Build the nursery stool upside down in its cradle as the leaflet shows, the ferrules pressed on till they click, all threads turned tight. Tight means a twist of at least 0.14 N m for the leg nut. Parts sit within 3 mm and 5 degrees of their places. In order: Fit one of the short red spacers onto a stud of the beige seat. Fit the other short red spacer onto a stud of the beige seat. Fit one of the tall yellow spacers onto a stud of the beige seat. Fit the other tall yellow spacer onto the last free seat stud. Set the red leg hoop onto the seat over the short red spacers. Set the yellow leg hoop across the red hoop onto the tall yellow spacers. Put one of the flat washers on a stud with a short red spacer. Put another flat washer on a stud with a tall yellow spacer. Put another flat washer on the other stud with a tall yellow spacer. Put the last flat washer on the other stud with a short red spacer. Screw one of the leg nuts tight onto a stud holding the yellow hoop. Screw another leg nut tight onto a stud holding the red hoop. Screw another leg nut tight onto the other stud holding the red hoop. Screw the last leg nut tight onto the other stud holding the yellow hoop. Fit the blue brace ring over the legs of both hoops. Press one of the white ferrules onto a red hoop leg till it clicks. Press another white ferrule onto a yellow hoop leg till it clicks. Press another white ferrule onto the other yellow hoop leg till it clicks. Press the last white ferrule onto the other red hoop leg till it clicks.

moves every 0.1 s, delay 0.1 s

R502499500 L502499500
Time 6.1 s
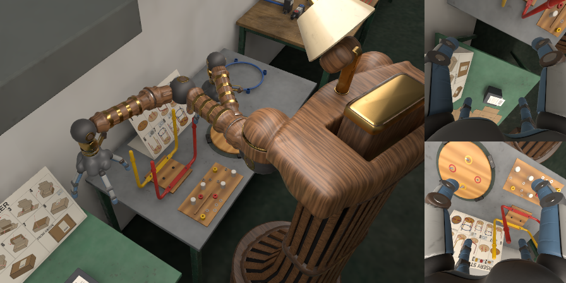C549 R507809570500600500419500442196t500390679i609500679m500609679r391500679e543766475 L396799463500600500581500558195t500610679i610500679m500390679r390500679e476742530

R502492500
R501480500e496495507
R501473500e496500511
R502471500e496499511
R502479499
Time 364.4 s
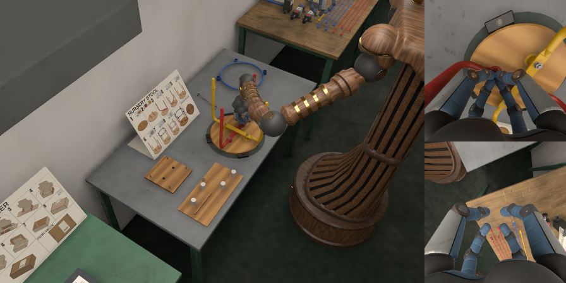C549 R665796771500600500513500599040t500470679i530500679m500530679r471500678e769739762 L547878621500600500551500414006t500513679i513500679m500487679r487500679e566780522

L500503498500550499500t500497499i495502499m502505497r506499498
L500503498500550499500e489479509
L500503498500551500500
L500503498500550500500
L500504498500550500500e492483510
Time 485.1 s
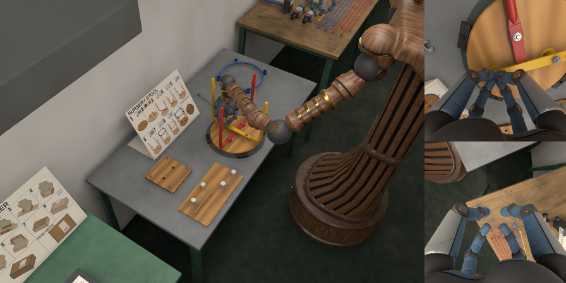C549 R666796771500600500513500599040t500470679i530500679m500530679r471500678e769738761 L522876617499600500595501467007t500513679i514499680m499487679r487502680e573795526

L501502499500549499500t500497498i493502496m502502499r508494496
L501502499501549499500
L501503499501550499500e489482500
L501502499500550500500
L501503499500549500500t500500501i502500502m501502500r499502500
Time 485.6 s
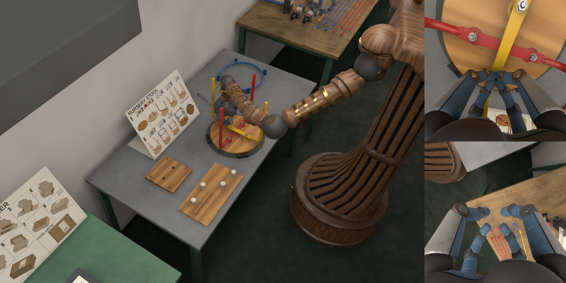C549 R665796771500600500513500599040t500470679i530500679m500530679r471500678e769739762 L522876616500600500538500408006t500512678i511500678m499486679r488499679e568787524

L501503499500549499500i503500503m501503499r497505501e491484504
L501503498500549499500i502501503m500502499r496506501
L500503499500549500500t500499500i502502503r497506501e492484504
L501503499500549500500t500497500i499502500r498504501
L501502499500548500500t500495498i498502499m502503498r501500500
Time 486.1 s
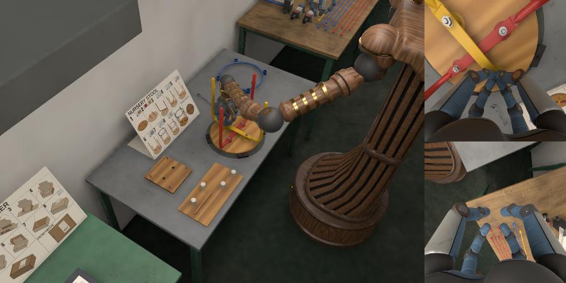C549 R666796771500600500513500599040t500470679i530500679m500530679r471500678e769739762 L522876617500600500448500415008t500514680i514499681m499487679r486503679e564777525

L500500499501533500500
L500496499e497493501
L501496499500485500500t500499498i498501498m500501500r502497499e500501501
L501497499500463500500t500499498i497500497m499500501e503510501
L501499499500453500500t500500499r502498499
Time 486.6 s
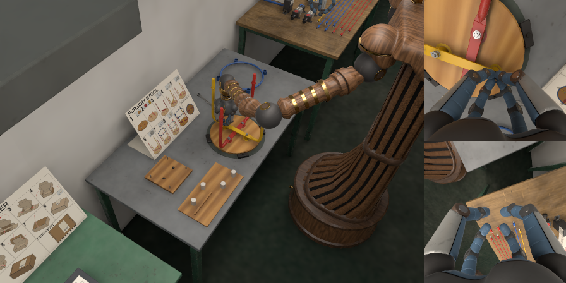C549 R665796771500600500513500599040t500470679i530500679m500530679r471500678e769738761 L522875617500600500420500440004t500512679i514501680m500489678r486502680e562773525

L500499499500451500500i499500499e507515501
L501500499500452500500
L500500499500452500500
L501500499500451500500e507517502
L500500499500451500500
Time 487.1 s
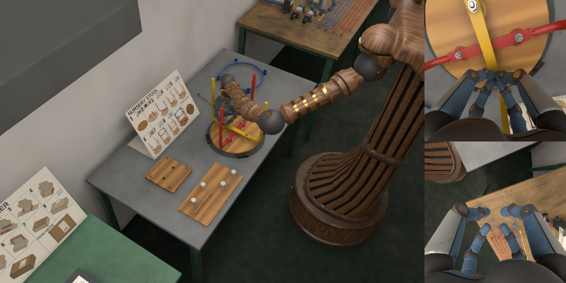C549 R665796771500600500513500599040t500470679i530500679m500530679r471500678e769738761 L522875617500600500500500400005t500512678i513500679m500487680r486500679e566782524

L500500499500452500500e508517503
L501499499500452500500
L501499499500451501500e509518505
L501500499500451501500
L501500499500452500500e510518508
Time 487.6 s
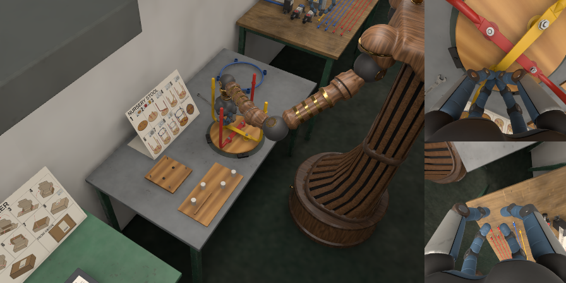C549 R665796771500600500513500599040t500470679i530500679m500530679r471500678e769739761 L522875617500600500581500442005t500512678i513500679m500487680r486500679e571792525

L501500500500452500500
L500500500500452500500e510518509
L501500499500453500500
L500498499499468501500
L501496499500488501500
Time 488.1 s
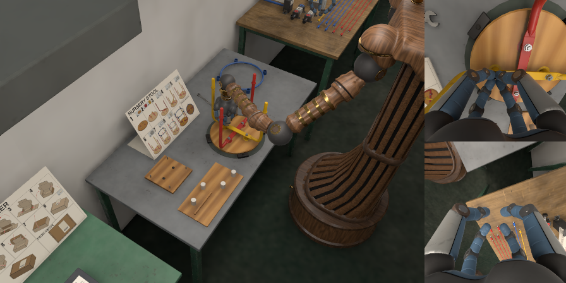C549 R665796771500600500513500599040t500470679i530500679m500530679r471500678e769739761 L522875617500600500595500531005t500512678i513500679m500487680r486500679e578803528

L500492499
L501489499
L501491499
hold
hold
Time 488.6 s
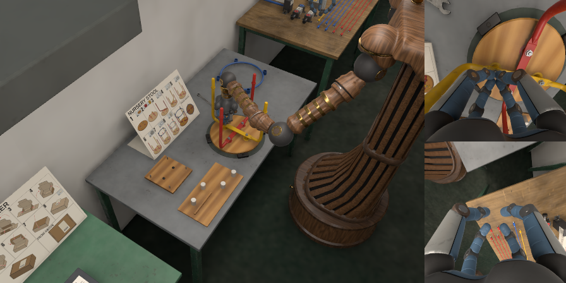C549 R665796771500600500513500599040t500470679i530500679m500530679r471500678e769739761 L522871617499600500591501541005t500512678i513500679m500487680r486500679e579803528

Lt500507501i518500507m500499495r483500506
Lt500524494i584500506m500495483r416500506
Lt500521488i629500477r371500477
Lt500512485
Lt500501490
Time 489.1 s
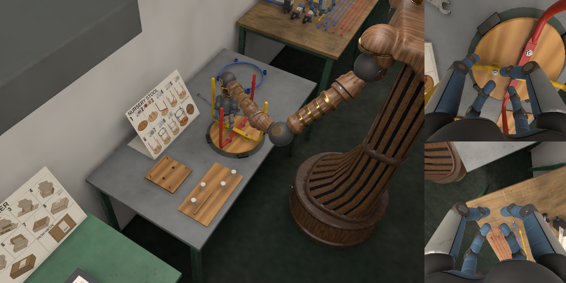C549 R665796771500600500513500599040t500470679i530500679m500530679r471500678e769739761 L522871616499600500591500540025t500531672i589500687m500486664r410500688e579803528

Lt500494496
hold
Lt500496499
Lt500495499r499500499
Lt500494500
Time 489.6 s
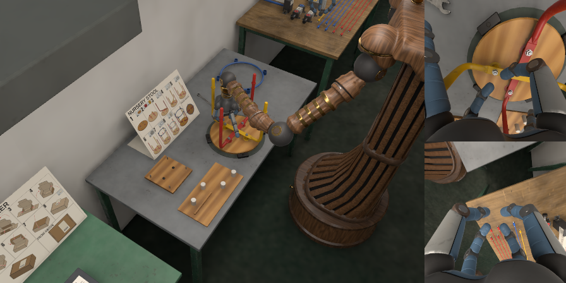C549 R665796771500600500513500599040t500470679i530500679m500530679r471500678e769739761 L522871616499600500591501540025t500527663i645500658m500483663r355500658e579803528

hold
Lt500495500
Lt500499499m500502499
Lt500495497i496500504m500508495r505500504
Lt500499499i501500500m500502499r500500501
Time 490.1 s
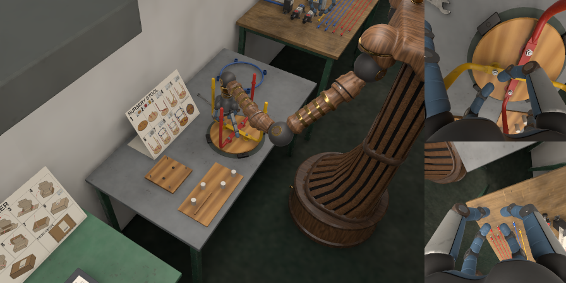C549 R665796771500600500513500599040t500470679i530500679m500530679r471500678e769739761 L522871616499600500591501540018t500520663i645500658m500483662r354500657e579803528

Lt500496498i496500503m500505497r504500504
Lt500500502i502500498m500495503r497500498
Li503500497
Li505500496r498500498
Li505500496
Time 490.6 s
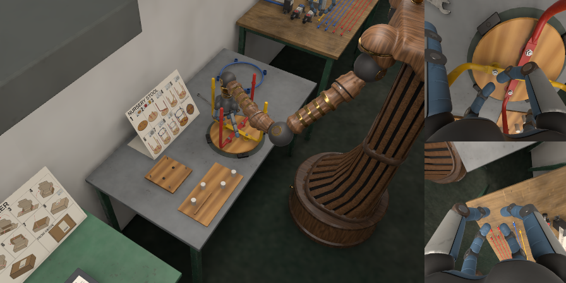C549 R665796771500600500513500599040t500470679i530500679m500530679r471500678e769739761 L522871616499600500591501540014t500518662i642500661m500484662r355500658e579803528

hold
L500500499499499500500r497500498
L500505500497497501500
L501510501495495502500r498500498e495498511
L501512500494494503500
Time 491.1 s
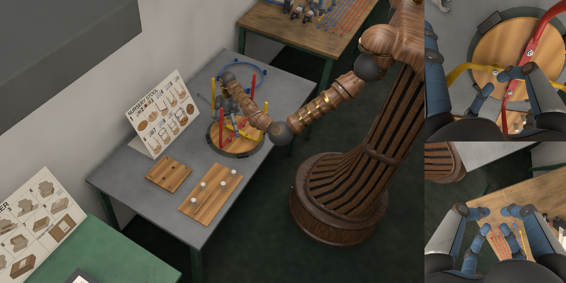C549 R665796771500600500513500599040t500470679i530500679m500530679r471500678e769739761 L522872616499600498591502542016t500518663i645500659m500483663r355500658e578803529

L500511499494494503500
L501511500
L501511499499499500500
L501509499
L501506499
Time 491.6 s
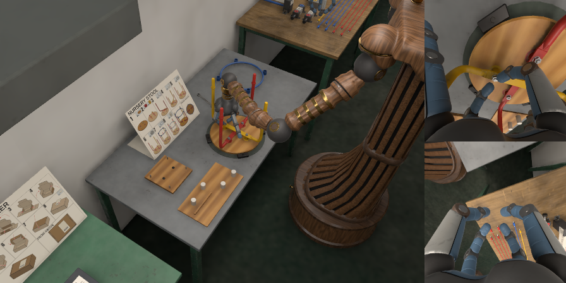C549 R665796771500600500513500599040t500470679i530500679m500530679r471500678e769739761 L522879617497599490587508549016t500518663i645500659m500483663r354500657e578804533

hold
L500500499
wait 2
Lt500497500m500503500
Lt500495500m500505500
Lt500495500
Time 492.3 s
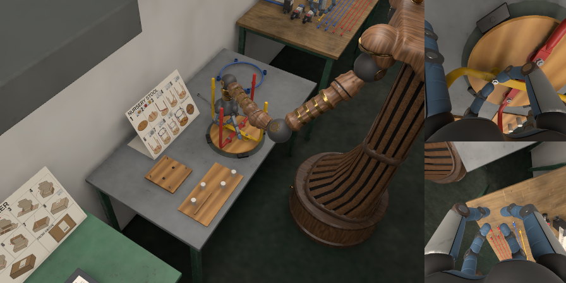C549 R665796771500600500513500599040t500470679i530500679m500530679r471500678e769739761 L522880617497599490587508549015t500517663i645500659m500483663r354500657e578805534

Lt500495500m500505500
Lt500495496i501500499m500507494r502500502
Lt500488489i497500502m500519483r506500505
Lt500481481i494500505m500529471r507500506
Lt500482483i493500506m501527474r508500506
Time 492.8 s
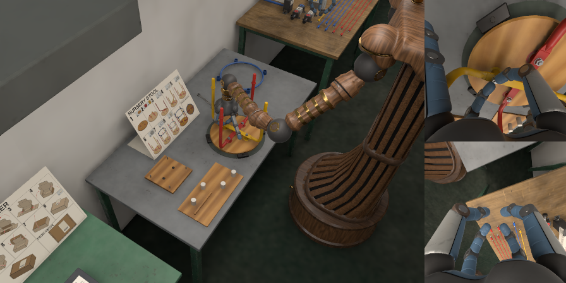C549 R666796771500600500513500599040t500470679i530500679m500530679r471500678e769739761 L522880617497599490587508549007t500513663i643500661m500487662r356500659e578804534

Lt500481482i495500504m501529473r508500506
Lt500480482i496500503r508500506
Li496500503m501530472r508500505
Lt500479481i496500503m501531471r508500505
Lr508500505
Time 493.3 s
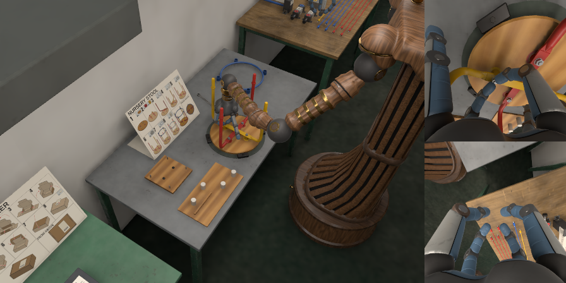C549 R665796771500600500513500599040t500470679i530500679m500530679r471500678e769739761 L522880617497599490587508549006t500513663i633500668m499487662r368500669e578804534

Li498500501m501531470r508500505
Lt500479480r509500505
hold
Li496500502
Li495500503r503500501
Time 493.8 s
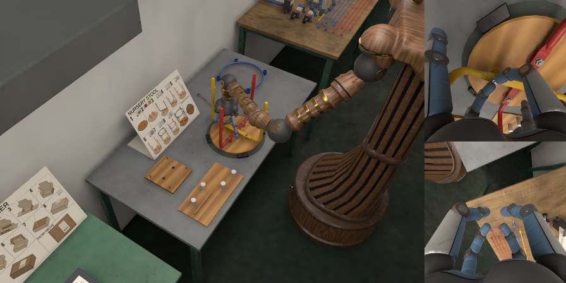C549 R665796771500600500513500599040t500470679i530500679m500530679r471500678e769739761 L522880617497599490587508549006t500513663i629500671m499487663r381500676e578804534

Li494500503
hold
Li496500502r501500500
L501500499500501500500i495500502
L501500499500504500500
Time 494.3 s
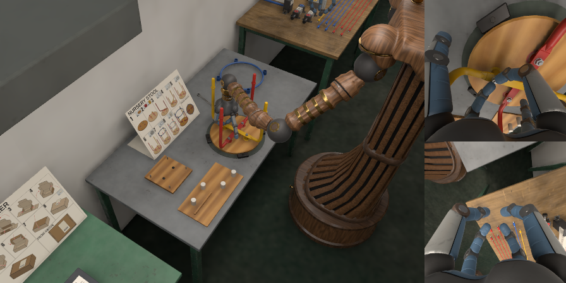C549 R665796771500600500513500599040t500470679i530500679m500530679r471500678e769739761 L522880617497599490587508549006t500513663i622500675m499487663r384500677e578804534

L501501499500507500500
L501501499500509500500i497500501
L501500498500509500500e496495498
L501500498500509500500
L501501498500509500500
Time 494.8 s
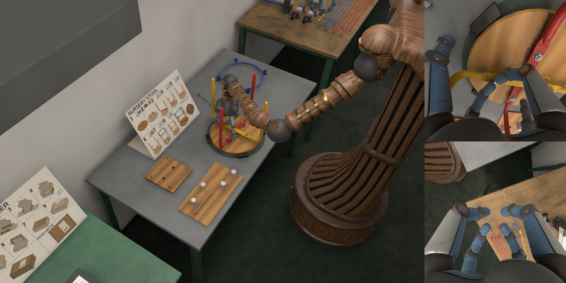C549 R665796771500600500513500599040t500470679i530500679m500530679r471500678e769739761 L522880617495599490593508536006t500512663i616500677m499487663r384500677e577803533

L501500499501509500500
L501500499501509500500
L501501499500509500500
L501500499500509500500
L501500499500509500500
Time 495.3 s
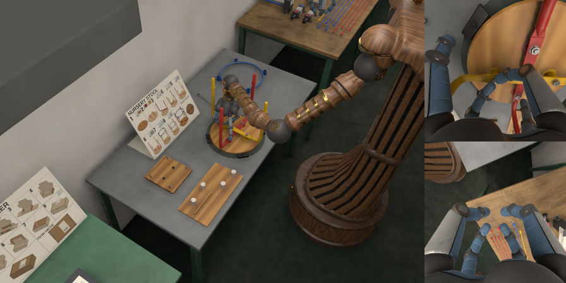C549 R665796771500600500513500599040t500470679i530500679m500530679r471500678e769739761 L522880617493599492598508519006t500512663i616500677m499487663r384500677e576802531

L500500498500509500500e496493499
L500500498500510500500
L500501498500510500500
L500500499500509500500
L500500499500509500500
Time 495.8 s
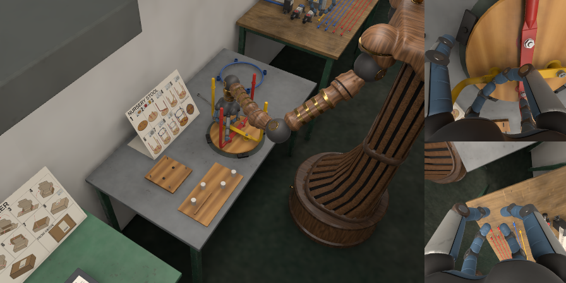C549 R666796771500600500513500599040t500470679i530500679m500530679r471500678e769738761 L522880617492599493600508500006t500512663i616500677m499487663r384500677e575799529

L500500499500509500500
L500500498500509500500
L500500498500509500500
L500500498500509500500
L500500499500509500500
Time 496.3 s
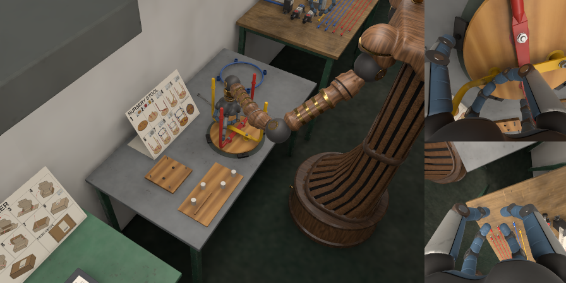C549 R666796771500600500513500599040t500470679i530500679m500530679r471500678e769738761 L522880617491599494598508484006t500513663i616500677m499487663r384500677e575798528

L500500499500509500500e496494499
L500500499501509500500
L500500498500510500500
L500500498500510500500
L500500499500509500500
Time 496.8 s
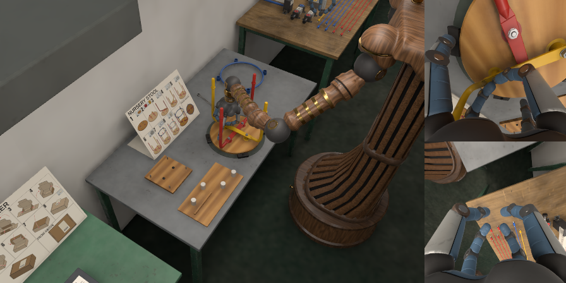C549 R666796771500600500513500599040t500470679i530500679m500530679r471500678e769739761 L522880617490599496594508467006t500513663i616500677m499487663r384500677e574795526

L500500499500509500500m502530471
L500501499500510500500
L500501498500510500500
L500500498500509500500
L500500498500509500500
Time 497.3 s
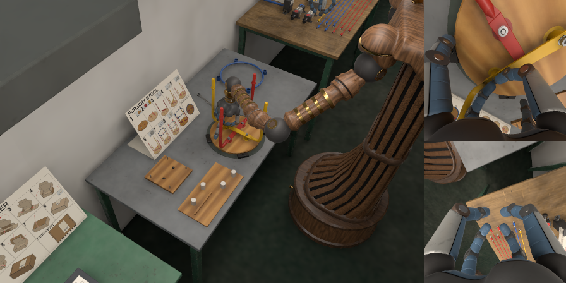C549 R666796771500600500513500599040t500470679i530500679m500530679r471500678e769738761 L522880617489599498587508452006t500513663i616500677m499487663r384500677e573794524

L500501499500510500500e496494499
L500501498500510500500
L500501498500509500500
L499501498500509500500
L499501498500509500500m505531470
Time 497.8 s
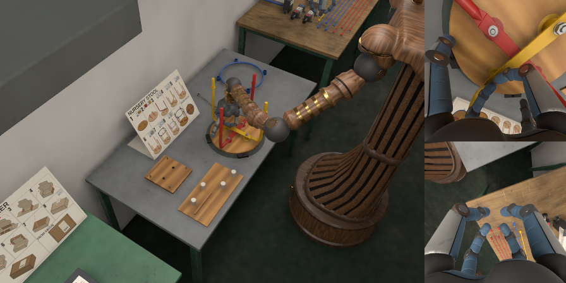C549 R666796771500600500513500599040t500470679i530500679m500530679r471500678e769739761 L522880617489599500578508438007t500513663i616500677m497486663r384500677e572791523

hold
L499501498500502500500
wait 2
Lt499484486m503524480
Lt500495496m502508495
Lt500501500m500499500
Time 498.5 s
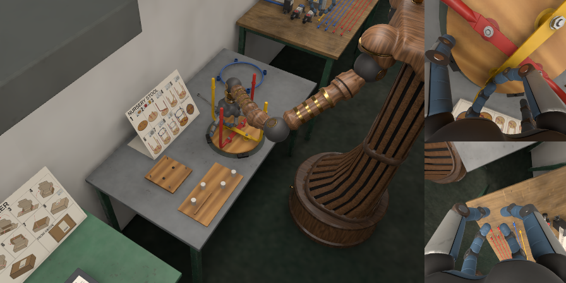C549 R666796771500600500513500599040t500470679i530500679m500530679r471500678e769739762 L522880617489599500574508433007t500513663i616500677m497486663r384500677e571791522

Lt500502500
Lt500502500m500497500
Lt500503500m500497500
Lt500506500i507500497m501493500r493500497
Lt500507500i516500491m502495500r484500491
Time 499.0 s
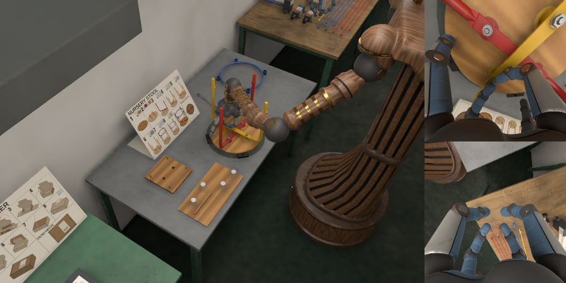C549 R665796771500600500513500599040t500470679i530500679m500530679r471500678e769739761 L522881616489599500574508433013t500516663i616500677m497484663r384500677e571791522

Lt500506500i517500490r483500490
Lt500504500i516500490r484500490
L501499499i512500492m501500500r488500492
L500497499500500498500t500501500i510500493m501500500r490500493
L500494499500500496500t500498500i508500494r492500494
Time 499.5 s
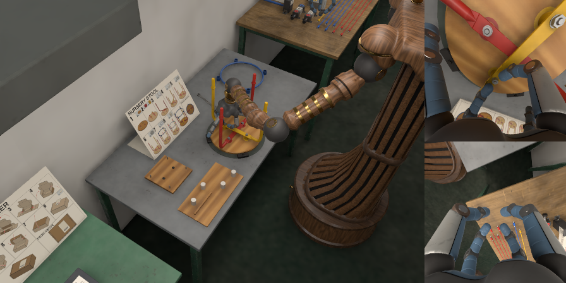C549 R665796771500600500513500599040t500470679i530500679m500530679r471500678e769739761 L522880616490599500574508433025t500524663i639500663m499479663r361500663e571791522

L500491500500500495500i505500495
L500490500500500495500t500498500r498500498
L499488499500500495500t500499500i501500499r499500499
L499486499500500496500i505500496e494491504
L500486501i505500496r497500497
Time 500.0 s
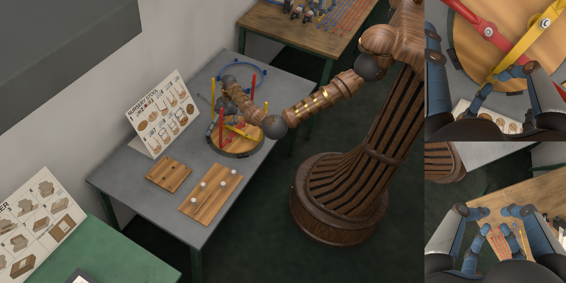C549 R665796771500600500513500599040t500470679i530500679m500530679r471500678e769739761 L522875617499600500574501432021t500521663i642500661m501481662r356500660e570788524

L500486502m498497501
L500487503
L501487504
L501487504
L502487504
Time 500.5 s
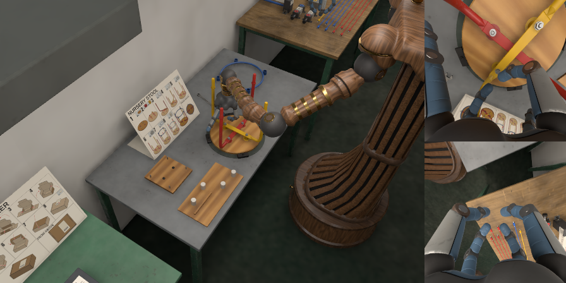C549 R665796771500600500513500599040t500470679i530500679m500530679r471500678e769739761 L523868619499600500574500432023t500521663i645500659m500478663r356500660e568785525

L503487504m500501500
L503487505
L502486505e494492505
L502484506500501500500e493490506
L503480507
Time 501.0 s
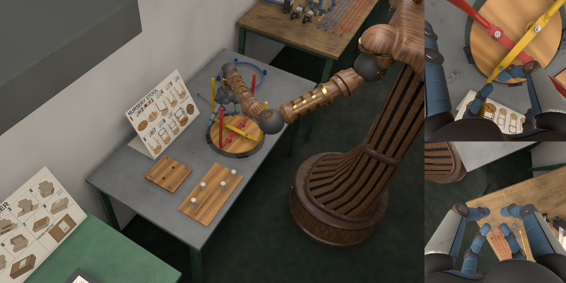C549 R665796771500600500513500599040t500470679i530500679m500530679r471500678e769739761 L523861622499600500574500433022t500521663i645500659m499479663r357500660e566782526

L504477509
L504474510
L504472510
L505468511500501499500e491484510
L504464510e490481509
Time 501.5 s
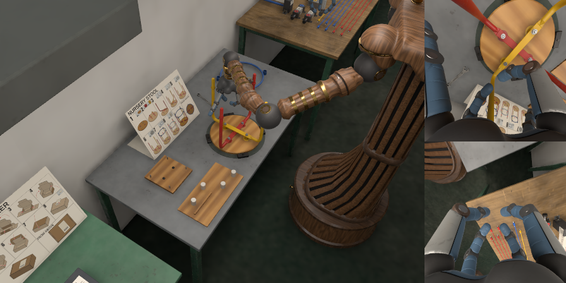C549 R665796771500600500513500599040t500470679i530500679m500530679r471500678e769739761 L526847628500600500573500432022t500521663i645500659m499479663r357500660e562777529

L504462507e492483507
L504460504e493483505
L504455499500499500500e493479501
L503451493500498500500e494477496
L502449486500498499500e495472490
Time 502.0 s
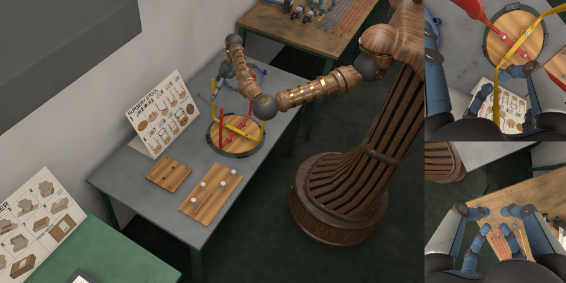C549 R665796771500600500513500599040t500470679i530500679m500530679r471500678e769739761 L528824630499600500574501432022t500521663i645500659m499479663r357500660e558766530

L502450480500498499500e495459484
L502452475500497500500e497454480
L504455471e501453476
L509460467e506463472
L514467466e510468469
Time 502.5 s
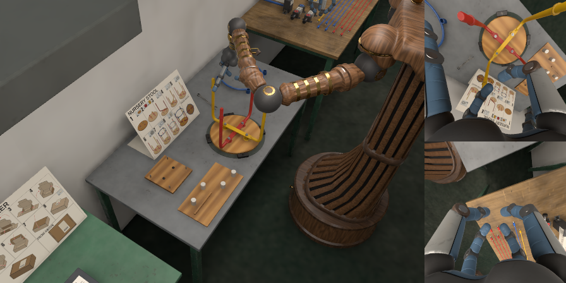C549 R665796771500600500513500599040t500470679i530500679m500530679r471500678e769739761 L529797618498600500576501435022t500521663i645500659m499479663r357500660e557744519

L517482470500502499500e510472473
L516494477500503498500e509483481
L510499487e504497492
Re497505501 Le499502499
hold
